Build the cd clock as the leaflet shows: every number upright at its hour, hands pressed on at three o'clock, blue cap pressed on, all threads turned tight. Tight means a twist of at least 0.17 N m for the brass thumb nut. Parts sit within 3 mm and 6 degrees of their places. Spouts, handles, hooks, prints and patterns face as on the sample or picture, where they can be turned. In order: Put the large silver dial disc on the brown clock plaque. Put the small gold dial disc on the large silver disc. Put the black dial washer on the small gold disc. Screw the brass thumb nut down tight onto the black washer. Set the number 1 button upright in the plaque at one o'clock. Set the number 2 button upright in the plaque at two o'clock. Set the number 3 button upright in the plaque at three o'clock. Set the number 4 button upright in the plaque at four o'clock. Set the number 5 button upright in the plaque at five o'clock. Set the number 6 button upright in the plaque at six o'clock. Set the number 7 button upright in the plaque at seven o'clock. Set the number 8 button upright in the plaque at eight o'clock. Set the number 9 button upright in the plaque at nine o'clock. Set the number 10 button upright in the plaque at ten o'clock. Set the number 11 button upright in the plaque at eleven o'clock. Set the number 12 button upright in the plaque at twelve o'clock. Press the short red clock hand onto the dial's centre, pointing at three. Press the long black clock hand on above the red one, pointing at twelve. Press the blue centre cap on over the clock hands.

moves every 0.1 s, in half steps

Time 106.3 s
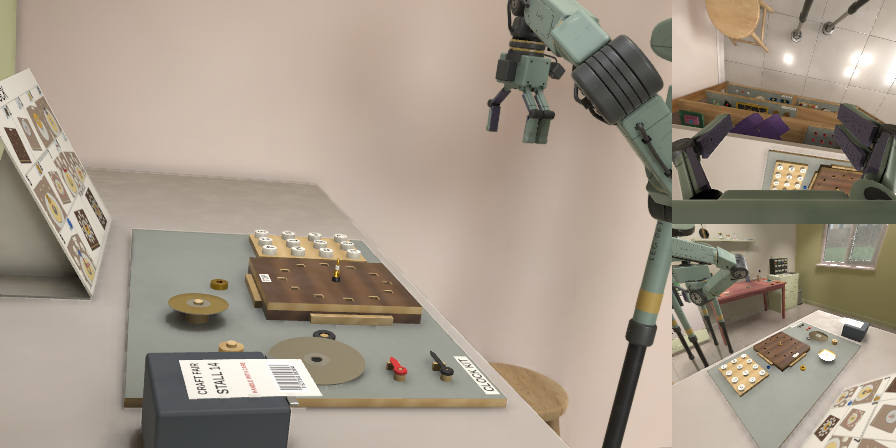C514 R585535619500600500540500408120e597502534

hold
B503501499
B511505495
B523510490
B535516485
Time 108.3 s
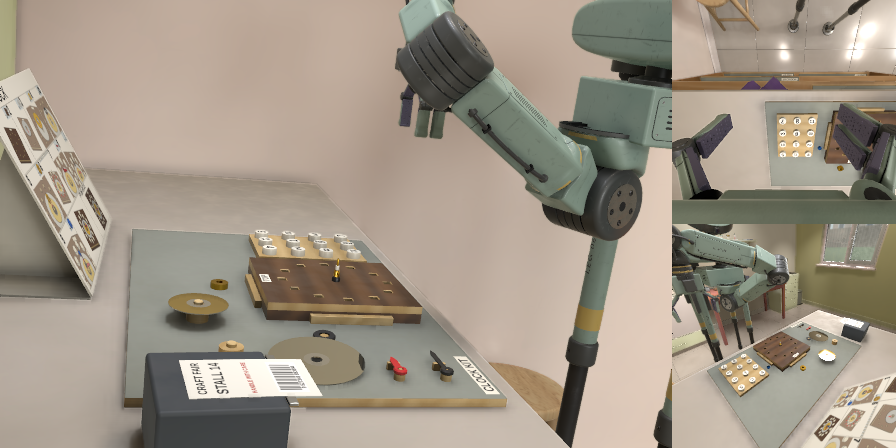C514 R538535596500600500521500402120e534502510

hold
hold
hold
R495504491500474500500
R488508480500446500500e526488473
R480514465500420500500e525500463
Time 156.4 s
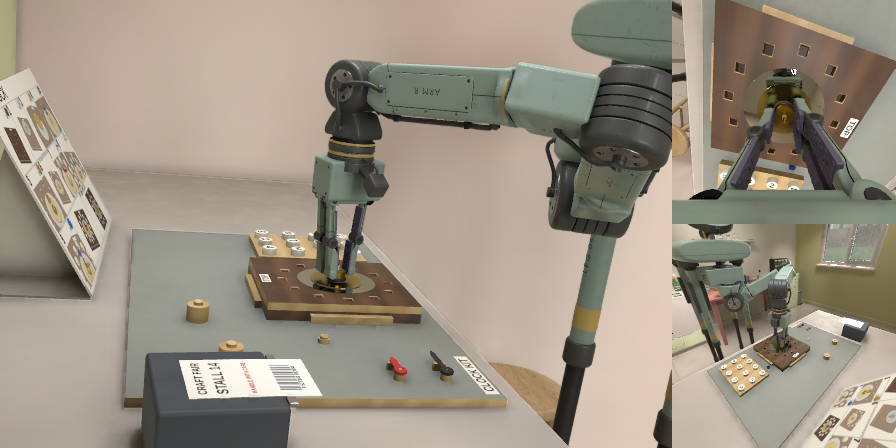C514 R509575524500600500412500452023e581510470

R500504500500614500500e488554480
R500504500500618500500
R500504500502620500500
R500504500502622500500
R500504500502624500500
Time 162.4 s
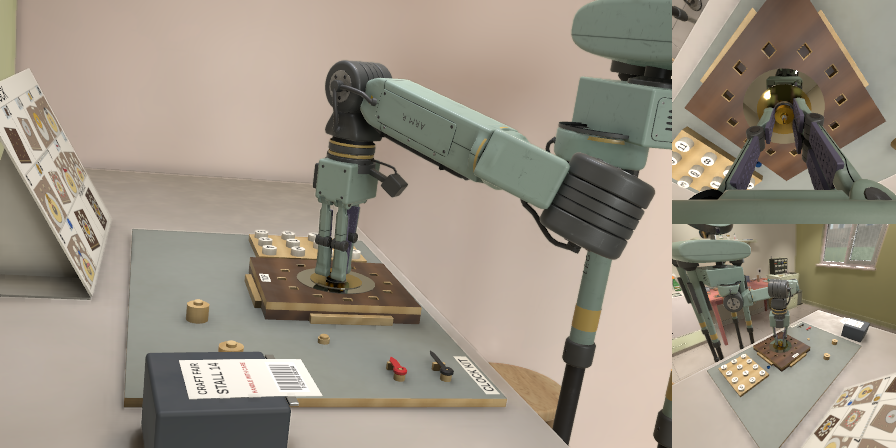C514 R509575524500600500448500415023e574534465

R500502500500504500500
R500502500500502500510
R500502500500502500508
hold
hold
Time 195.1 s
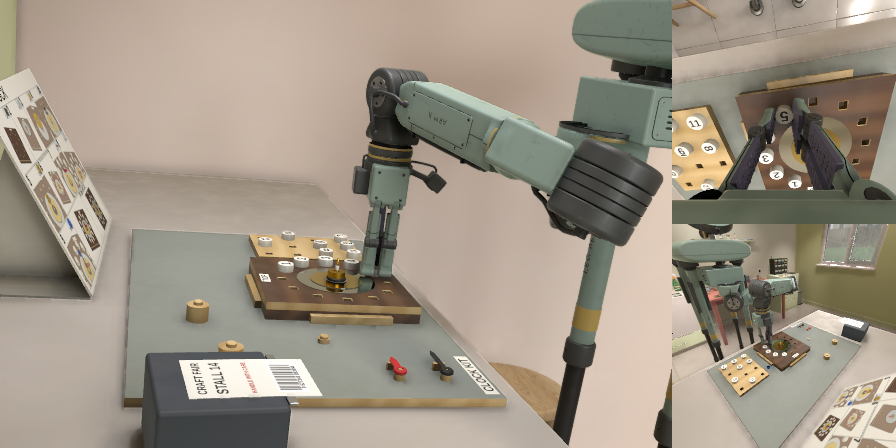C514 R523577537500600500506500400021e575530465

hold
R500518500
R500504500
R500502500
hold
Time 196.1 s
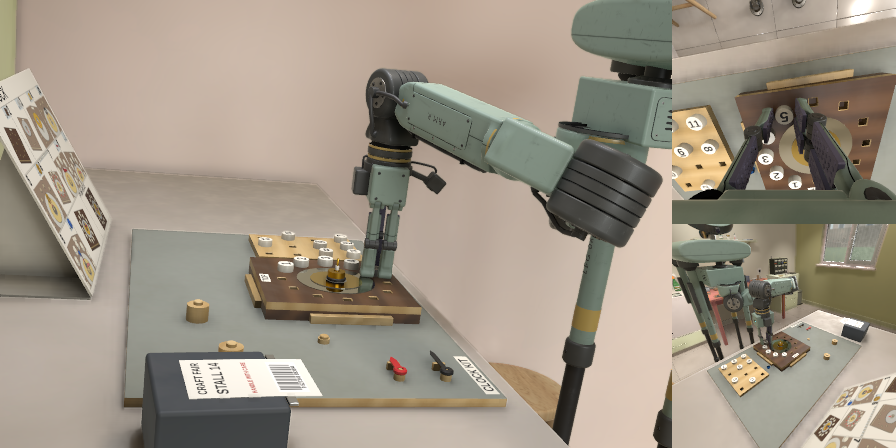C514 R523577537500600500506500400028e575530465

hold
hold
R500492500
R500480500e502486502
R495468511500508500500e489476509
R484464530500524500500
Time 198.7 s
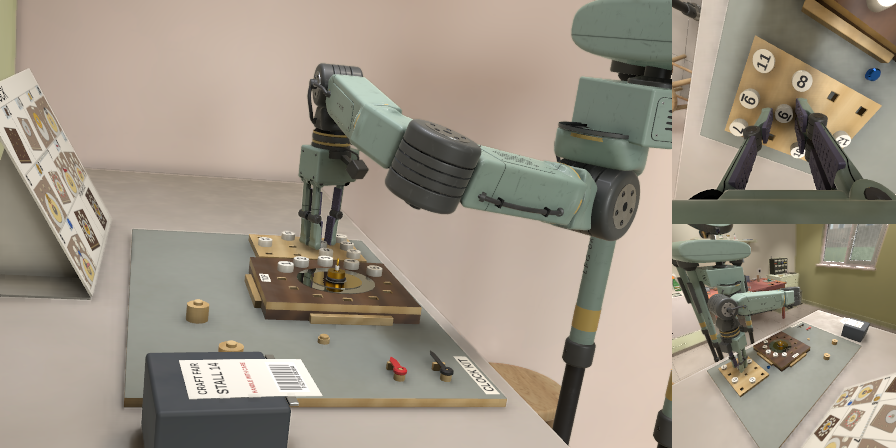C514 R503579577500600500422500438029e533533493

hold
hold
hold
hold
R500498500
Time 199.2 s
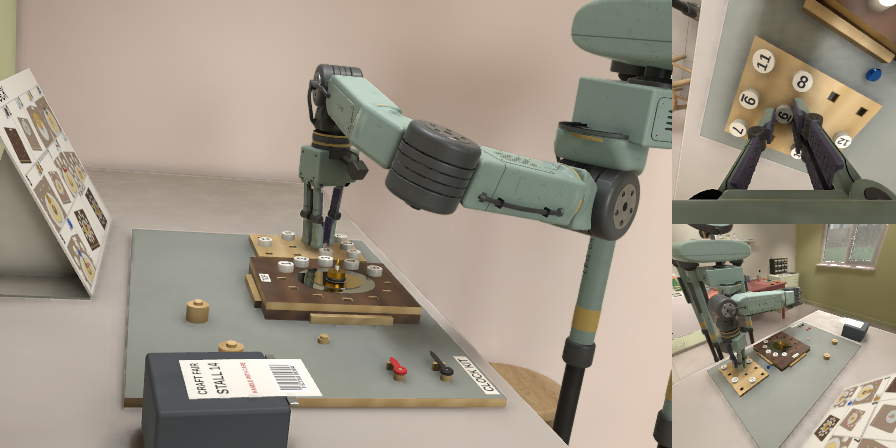C514 R503580577500600500422500438021e533533493

R500486500
R502472498500496500500
R505462493500474500500
R508462485500446500500
R516468468500418500500e535454476
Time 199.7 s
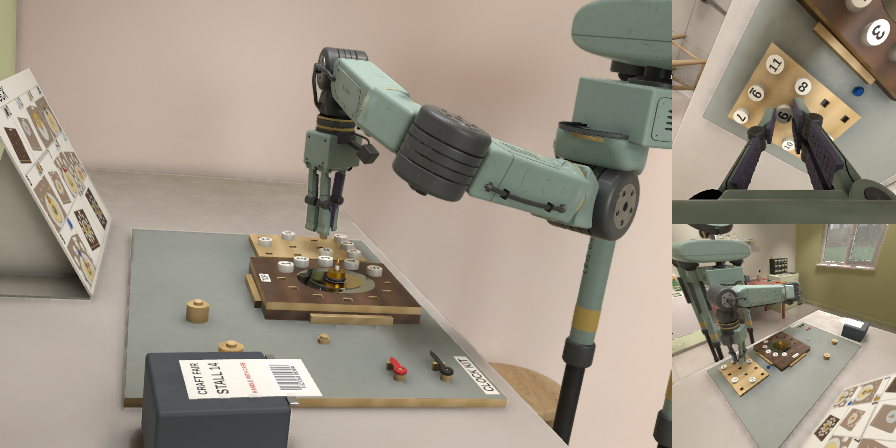C514 R504572575500600500440500420021e534528492

R524474453498402498500
R530480437500392498500
R535488430500390500500
R535494428500392500500
R538498426500390498500
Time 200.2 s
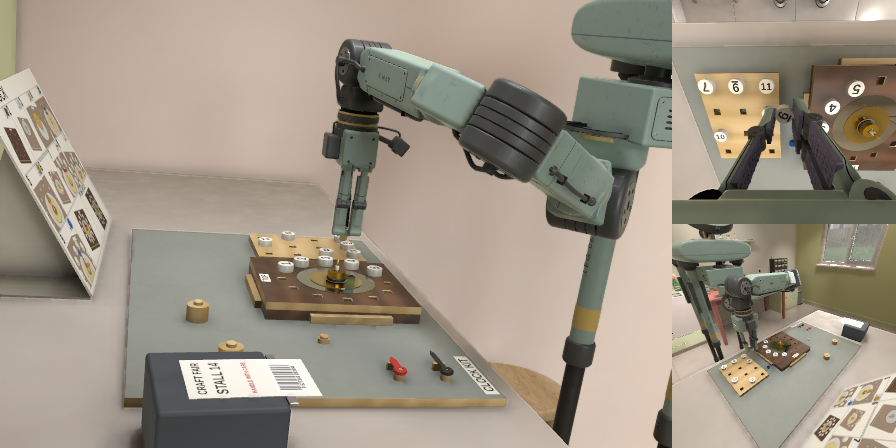C514 R512568559499600500529500404021e552518480

R537500428500392498500e596464458
R538500424500388498500e594482459
R538498426500392498500e585500462
R535500428500392498500e589496469
R535502430498392498500e586498473
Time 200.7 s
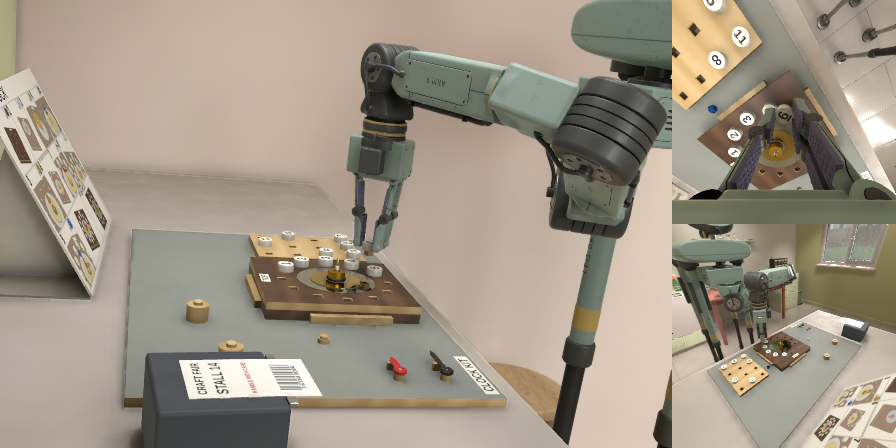C514 R521569540500600501595500470021e575514470

R534502436498390500500e579504478
R527508445498392500500
R522512456500394498500e554502491
R514516471500408498500e535506492
R508518485500426500500e522498499
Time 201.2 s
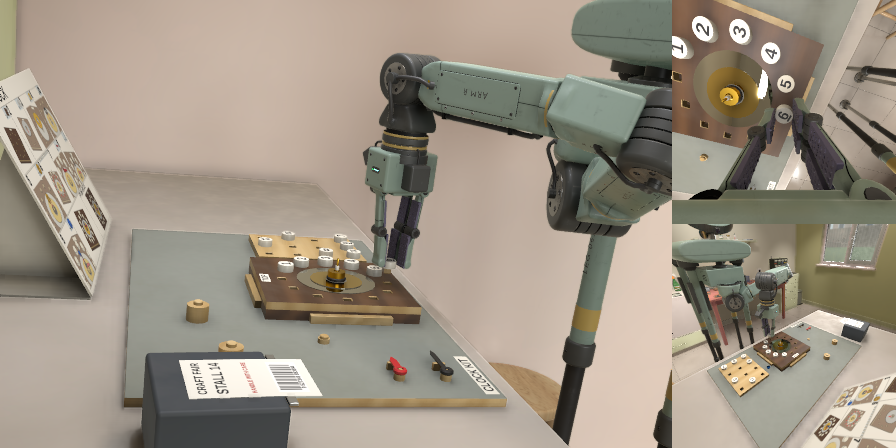C514 R527571529500600501587500550021e592515465

R503512492498456500500
hold
hold
hold
R502502500
R502504498
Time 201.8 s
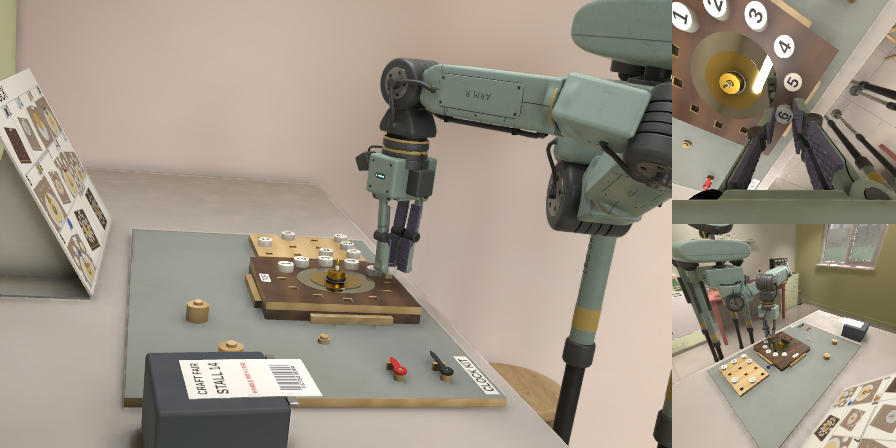C514 R528572528500600500576500566021e593513466

R502508498
R500510500
R500514500
R500518500
R500526500
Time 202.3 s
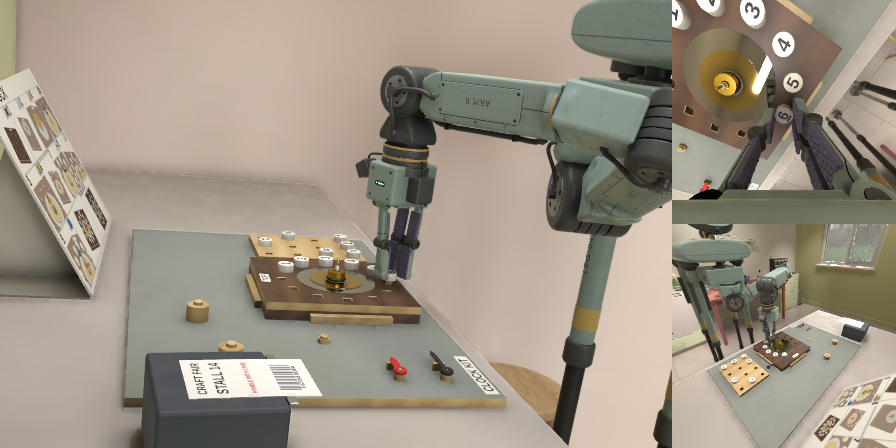C514 R528575528500600500576500565021e593515465

R500536500
R500532500
hold
R500516498
R500504498
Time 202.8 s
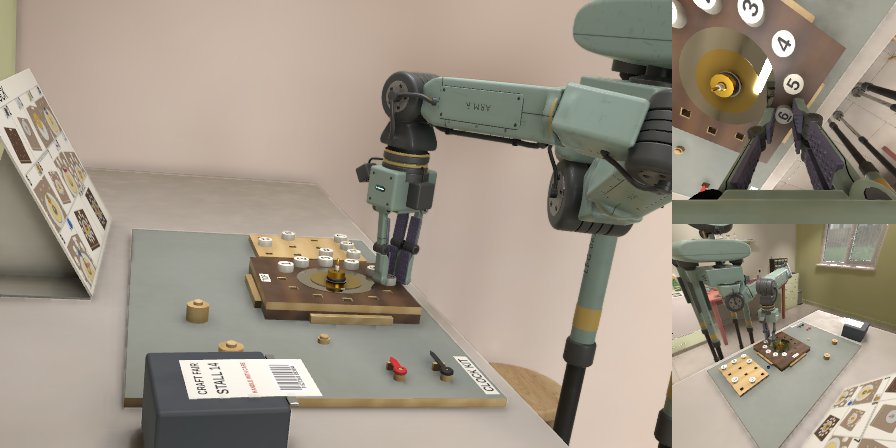C514 R528577528499600500576501565021e593515465

R500502498
hold
hold
R500500498500500500510
R500500498500500500508
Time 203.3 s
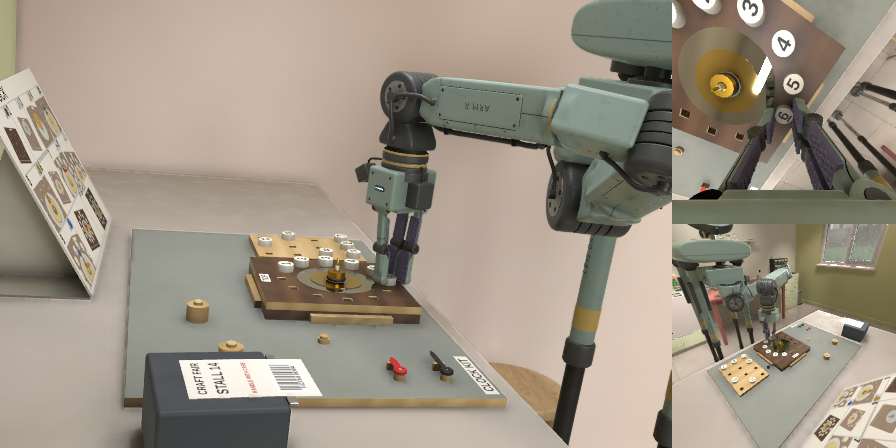C514 R528577528500600500576500565022e593515465

hold
R500500500
R500494500
R500482500
R499468510500502500500
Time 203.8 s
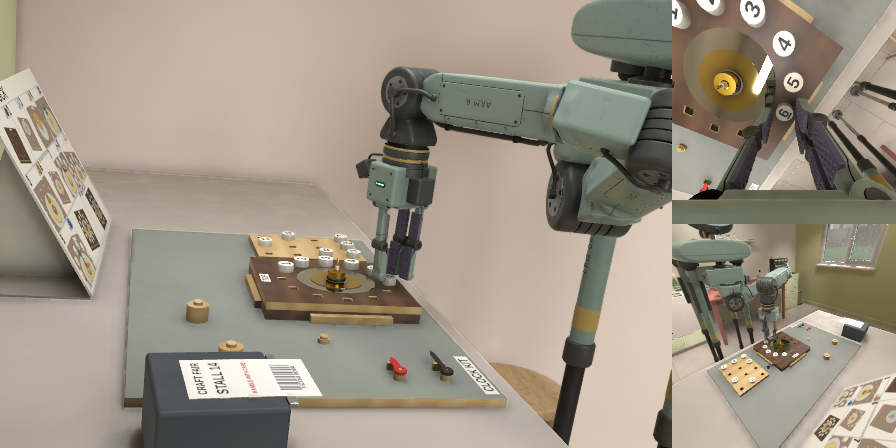C514 R528574528500600500576500565029e594515465

R494462530500508500500e471488508
R487466557500516500500e433506508
R479478584500520498500e399506518
R473488605500522498500e381494533
R471496615500524500500e365504546
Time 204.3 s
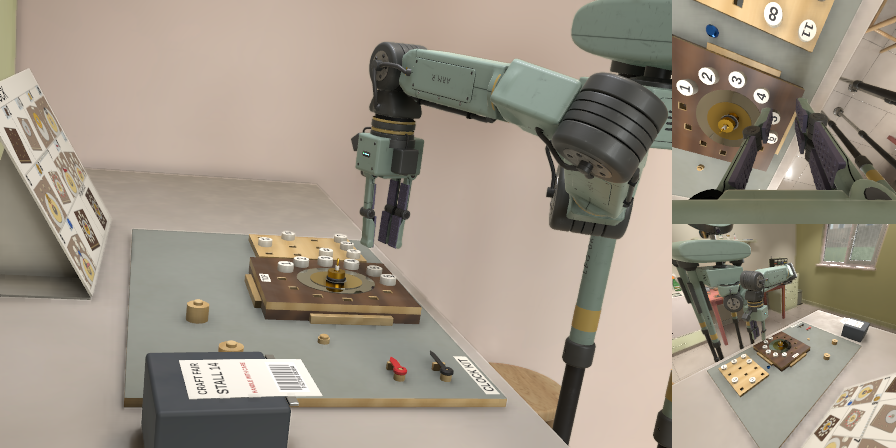C514 R523568547500600500585500553029e575513470

R473500618500524500500e368508554
R471502617502524500500
R471502617502524500500e391490579
R471504619502524502500e387518585
R474512612500524502500e396526586
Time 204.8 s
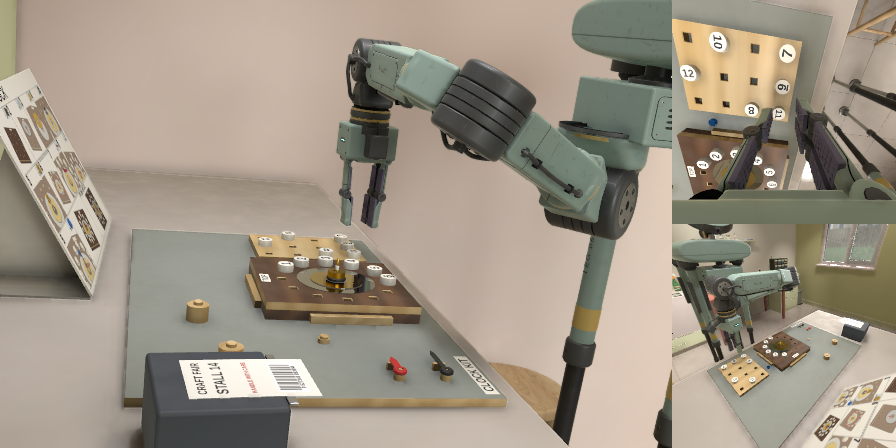C514 R516568577500600500594500534029e544514488

R475524600502524500500
R481532574502520500500
R488536547502518500500
R493530521502512502500
hold
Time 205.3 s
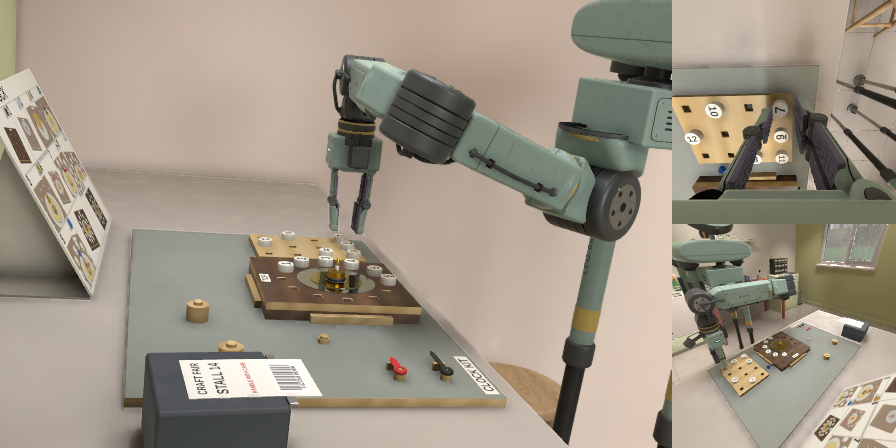C514 R513576591500600500598500519029e530519502

hold
R500500498500500500500
hold
R496504500
R492506501
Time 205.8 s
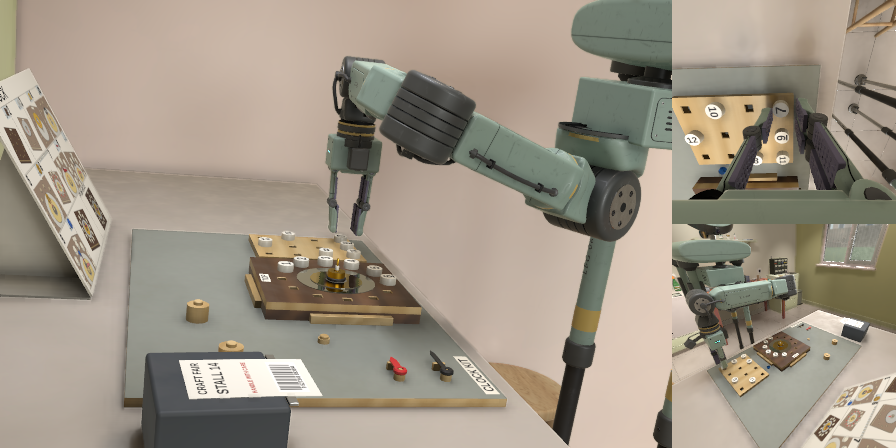C514 R512576591500600500598500519029e530519502

R490510501
R494512499
R498514500
R500514500
R500510500500500500471
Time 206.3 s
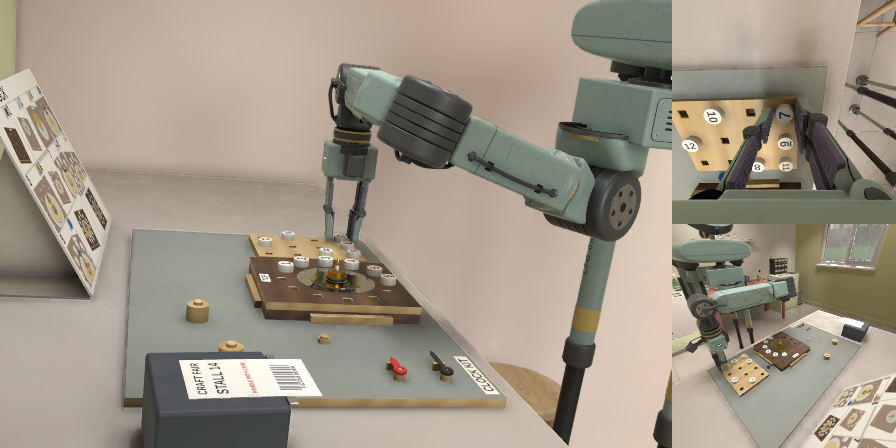C514 R511579591500600500598500519029e529520502

hold
hold
hold
hold
hold
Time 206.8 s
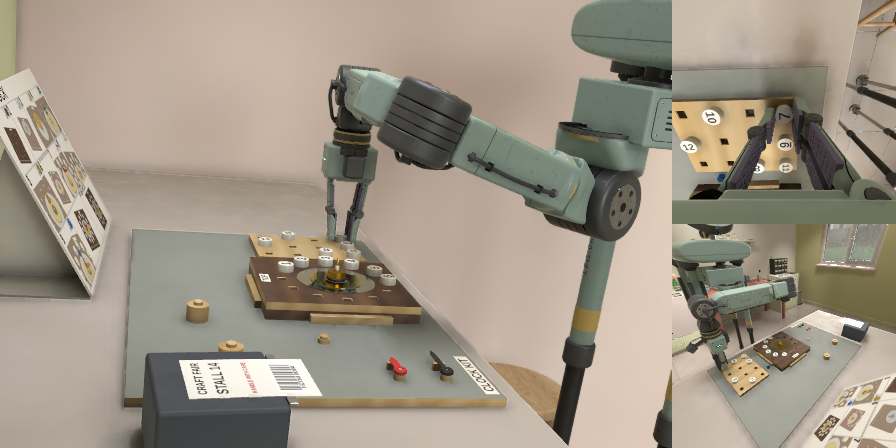C514 R511580591500600500598500519021e529521502

hold
hold
R500492500
R500478500
R503464488
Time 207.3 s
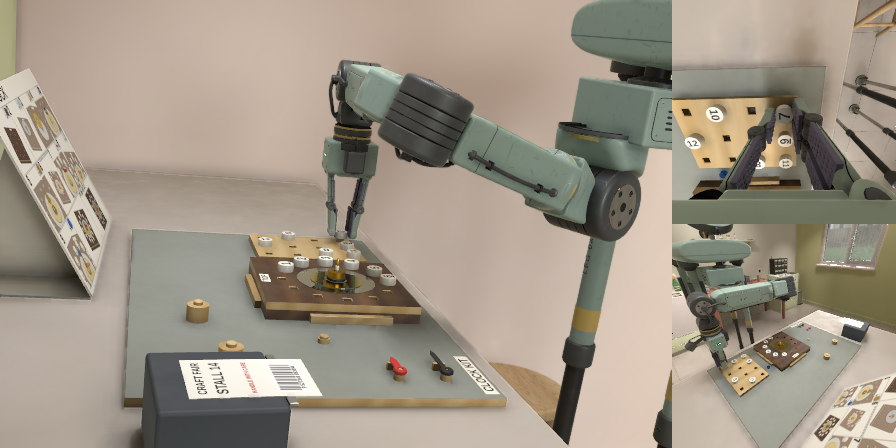C514 R511577591500600500598500519021e530520502

R508454469
R514456437
R520468404
R525482380
R528492371
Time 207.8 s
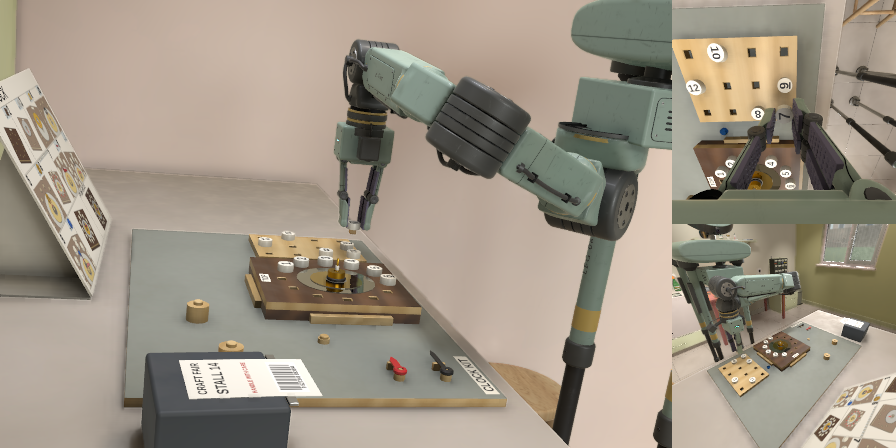C514 R515569572499600500598500519021e543519487

R528498373
R528500371498502500500e615524420
R529500367e632512428
R528500371e638498443
R528504376e636494459
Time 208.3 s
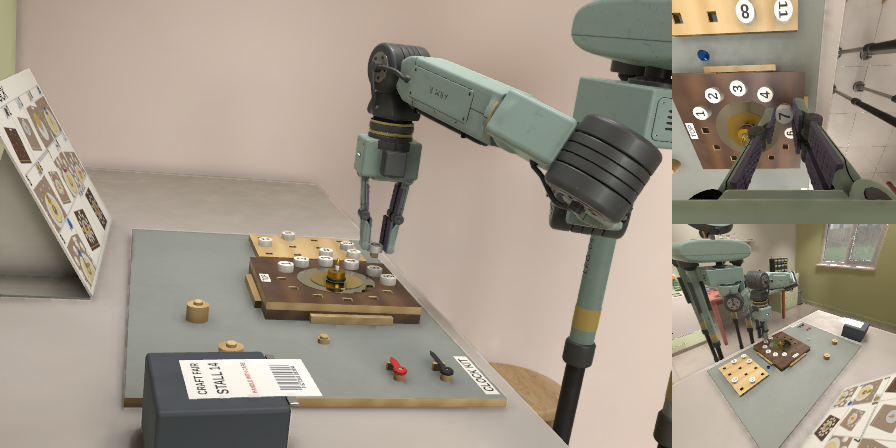C514 R523568536499600500598501518021e574524467

R525506384e623502471
R520514402e605494485
R512522433e569494495
R506522465e539496497
R504512486
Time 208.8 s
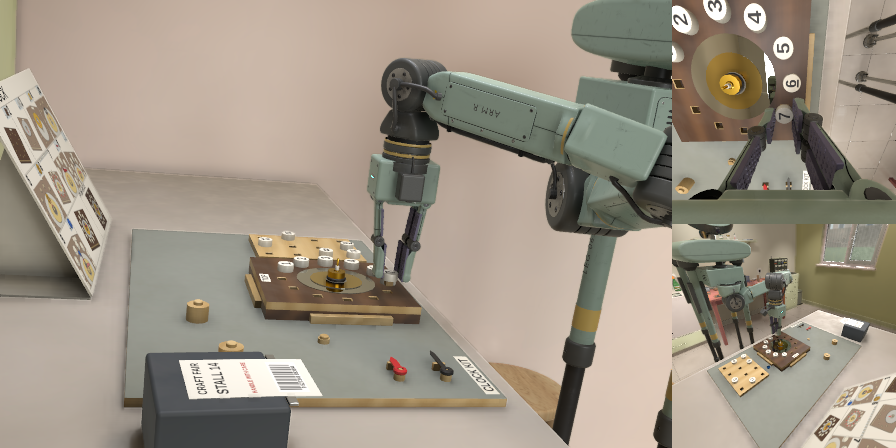C514 R527572518500600500598500518021e597524462

hold
hold
hold
R498506500500502500500
R498510500500504500500
R500516500
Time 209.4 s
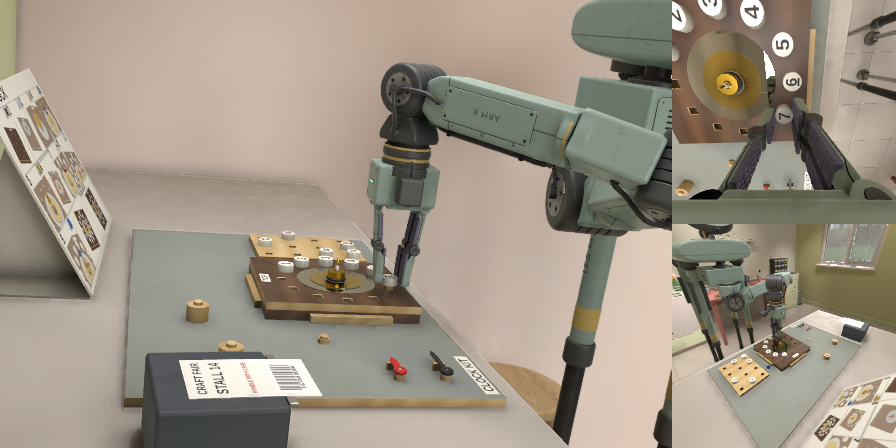C514 R527574518500600500599500517021e597524462

R500520500
R500528500
R500538498
R500534498
hold
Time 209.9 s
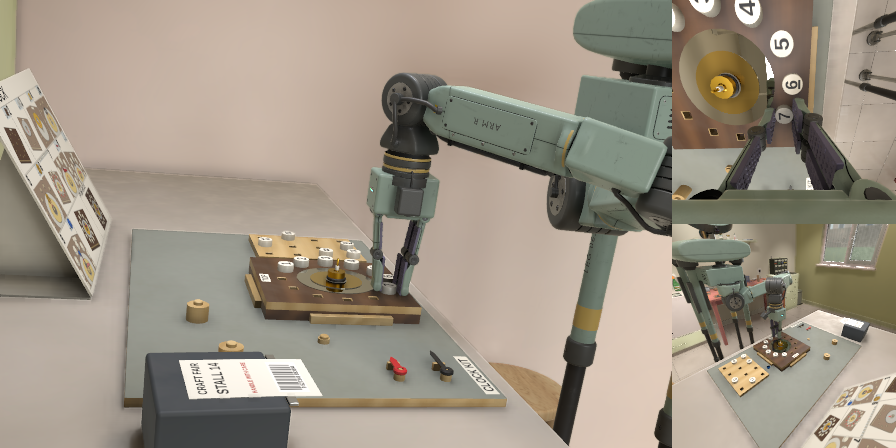C514 R527577518499600500599501516021e597526462

R500518498
R500504498
R500502498
R500502498500500498500
hold
hold
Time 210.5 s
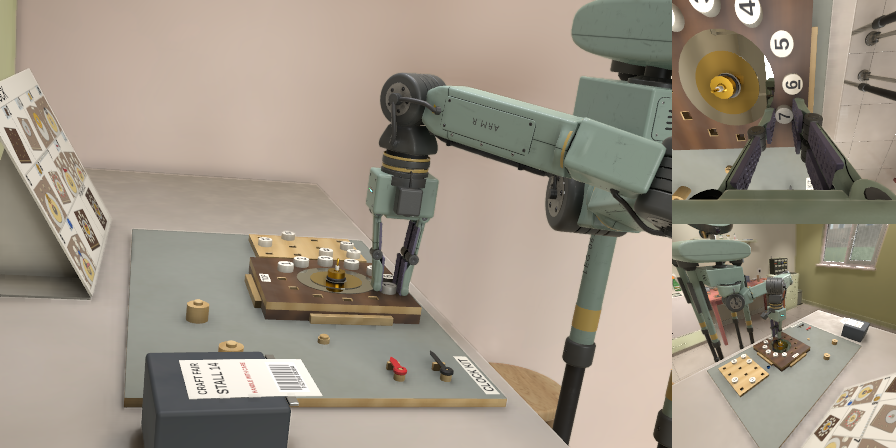C514 R527577518500600500599500516021e597526462

R500502498500500500510
R500502498500500500508
hold
hold
R500492502
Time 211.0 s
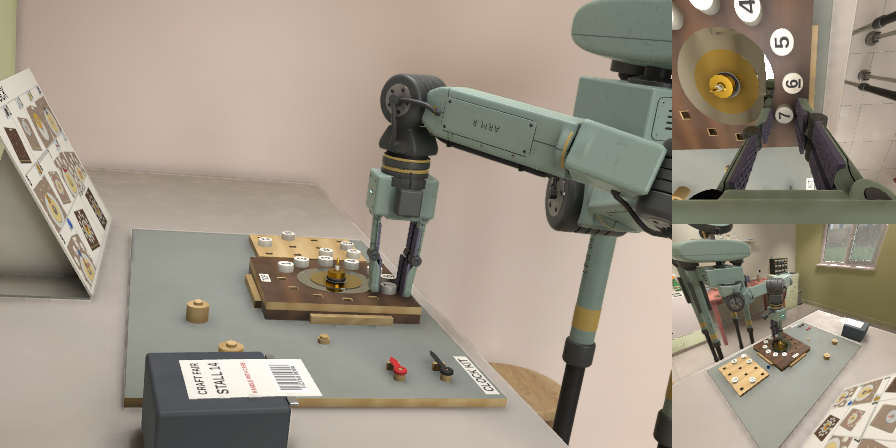C514 R527577518499600500599500516029e598526462

R500480500
R497468510
R489462527
R477466554
R464478580
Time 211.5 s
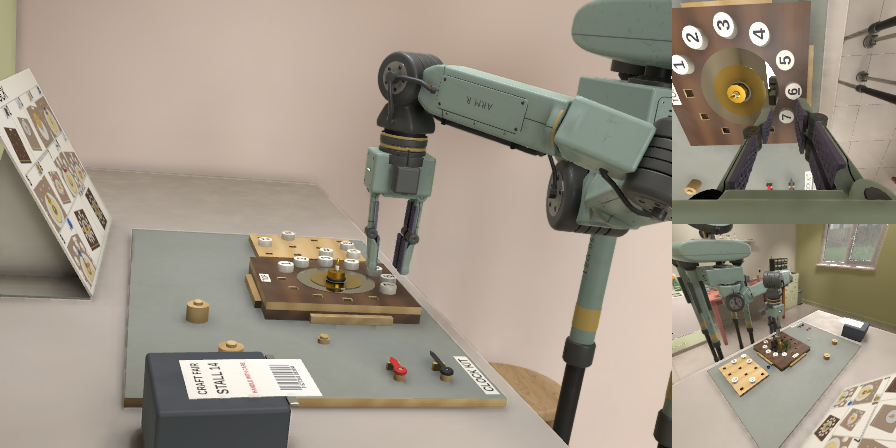C514 R525569523500600500599500516029e592521463

R455490601
R452498609
R452502613500500500500
R450504613e374500555
R453512605e382514558
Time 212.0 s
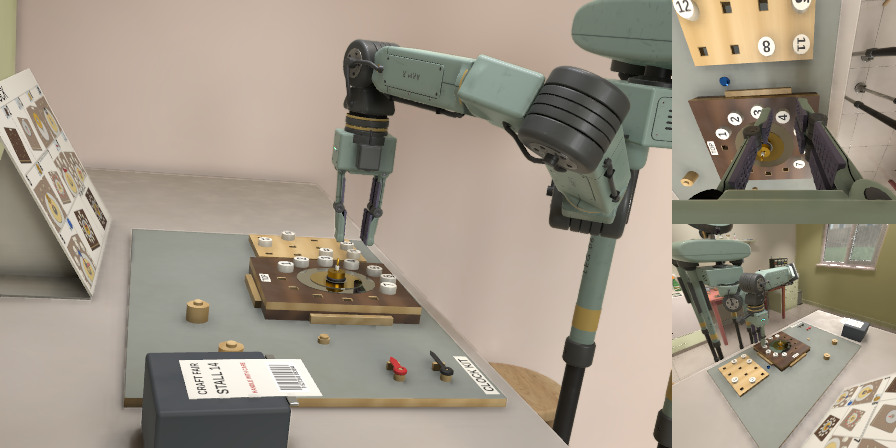C514 R513568550500600499599500516029e563513475

R458522593e402514556
R469530571e434504546
R480536546
R492530519
R497516506
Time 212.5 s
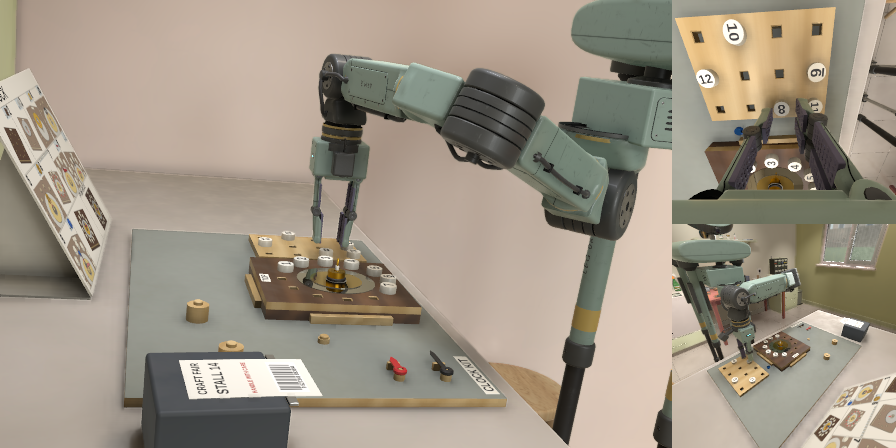C514 R506575566500600500599500516029e546516485

hold
hold
R496504500
R492508499
R494512499
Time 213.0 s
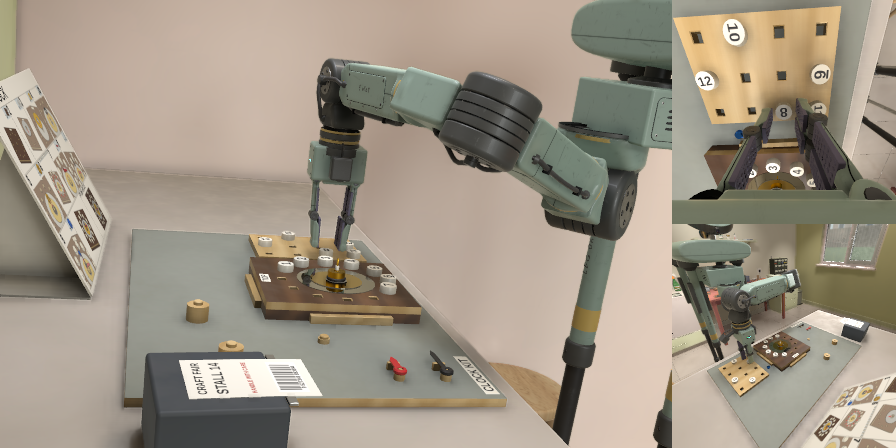C514 R505577566500600500599500516029e546517485

R498514500
R500514500
R500512500500500500471
hold
R500502500
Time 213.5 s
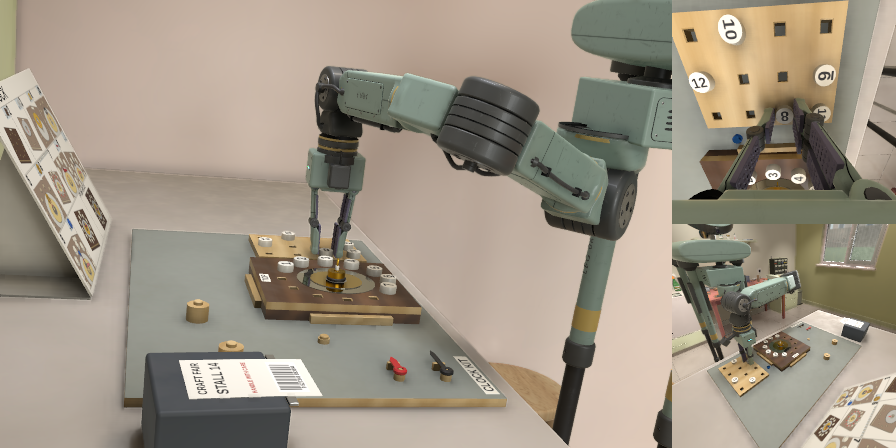C514 R505580566500600500599500516022e546518485

hold
hold
hold
R500498500
R500486500
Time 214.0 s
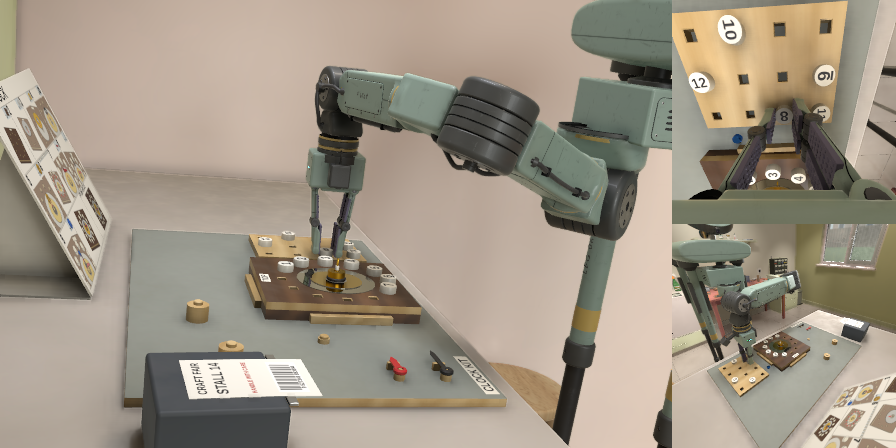C514 R505579566500600500599500516021e546518485

R500472498500504500500
R504458480500522500500
R513452457500542500500
R522460424500562500500
R531474397500576498500
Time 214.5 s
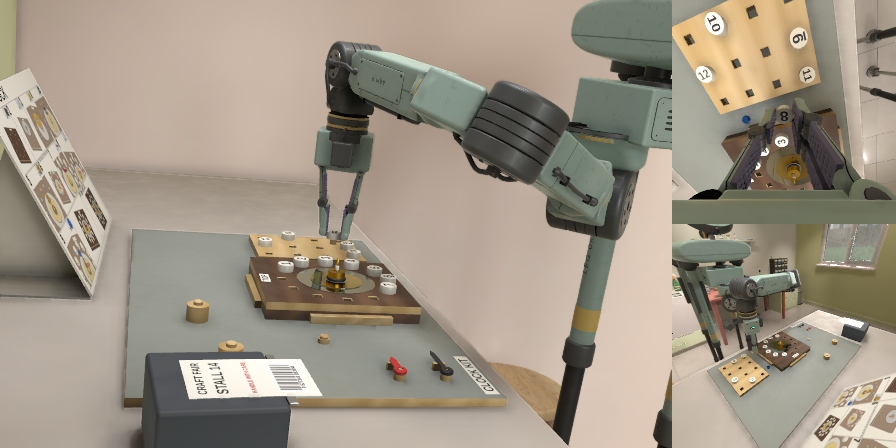C514 R507570558499600500599501490021e552518479

R535488379498584498500e591544431
R538496376498586500500e608522441
R538500376498586500500e623500451
R538502378498584500500e626492463
R535506385498584500500e612496476
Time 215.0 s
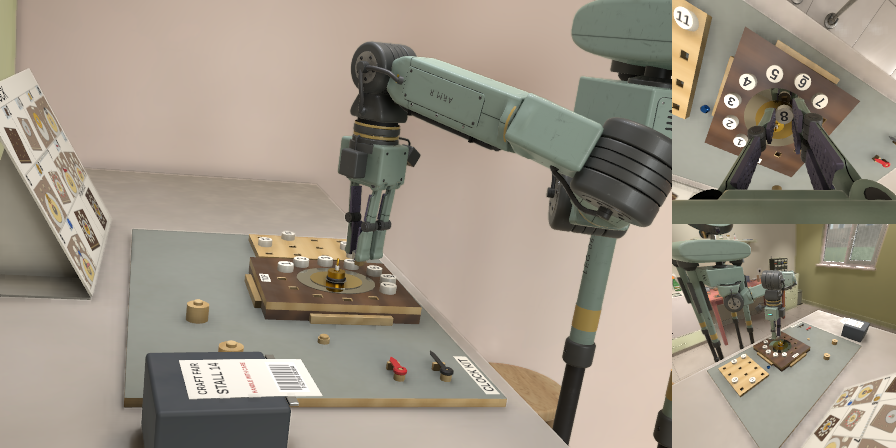C514 R517568524499600501561501421021e581524465

R531510397498584500500e597506482
R522518424498576500500e568512488
R514524453498560500500e545498498
R507518479498536500500e522488503
hold
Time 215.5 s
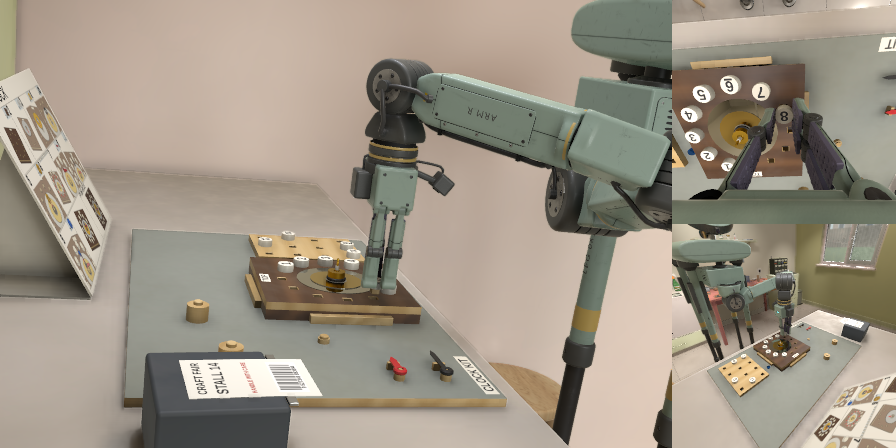C514 R522572510500600500515500401021e597524462

hold
hold
R498506502
R498512500500502500500
R500518500
R500520500
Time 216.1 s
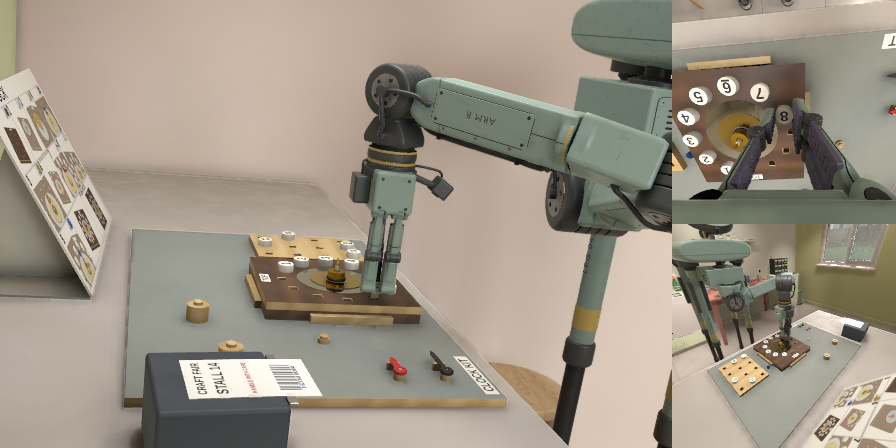C514 R521574510500600500514500401021e597525462

R500528500
R500538498
R500532498
R500530498500500498500
R500518500
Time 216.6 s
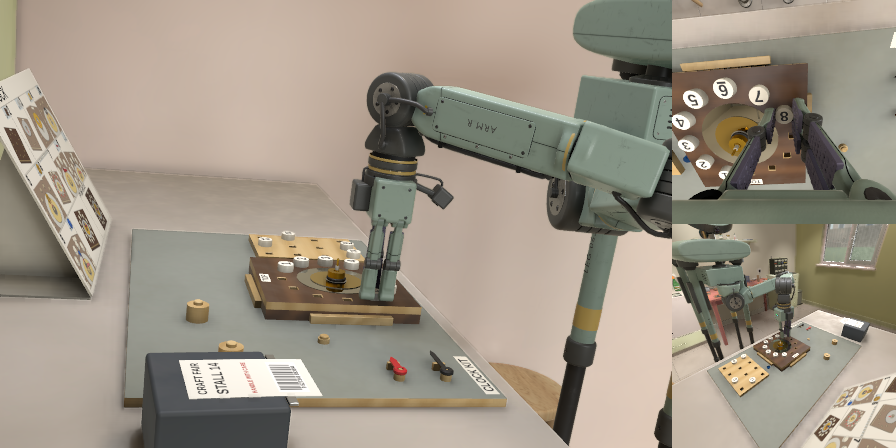C514 R522576510499600500513500401021e597527461

R500506500
R500502500
hold
hold
R500502498500500500510
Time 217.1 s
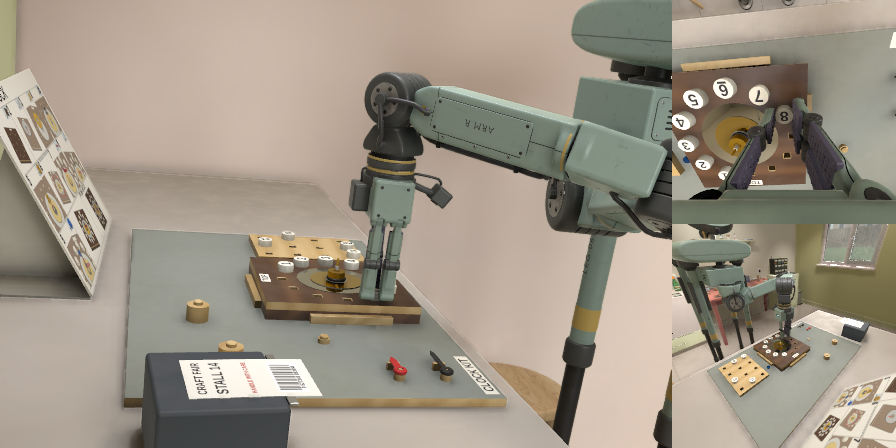C514 R522576510500600500513500401021e597527462

R500502498500500500508
hold
hold
R500498502
R500488500
